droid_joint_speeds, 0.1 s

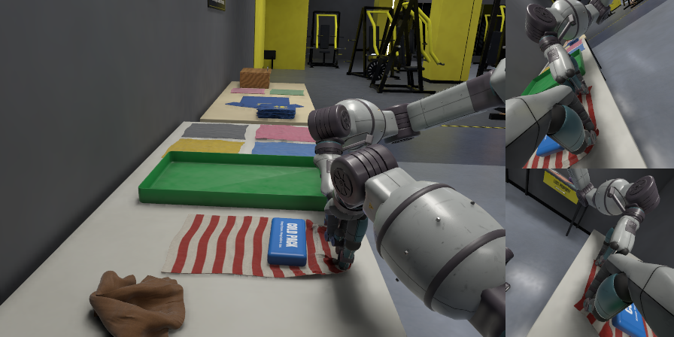R joints 72 48 -56 117 83 -69 -32, 567 -77 19, 0 0 -100, 3 100 0, 0, tips 22 49 151, 25 67 152, 9 55 87. L joints 63 43 -46 120 73 -74 -23, 566 64 19, 1 0 -100, -17 98 0, 0, tips 22 -47 151, 25 -68 153, 9 -54 86. Torso joints 453. Base. Camera 701 849 465, 6 -95 -32, -100 -7 2

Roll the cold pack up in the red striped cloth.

[0.00, 0.01, 0.00, 0.01, 0.00, 0.00, 0.00, 1.00, 0.001, 0.045, -0.021, 0.011, -0.045, -0.021, 0.000, 0.001, -0.014, 0.00, 0.00, 0.00, 0.01, -0.01, 0.00, 0.01, 1.00, 0.011, -0.037, -0.023, 0.011, 0.041, -0.022, 0.000, -0.002, -0.019, 0.000, 0.000, 0.000, 0.00]
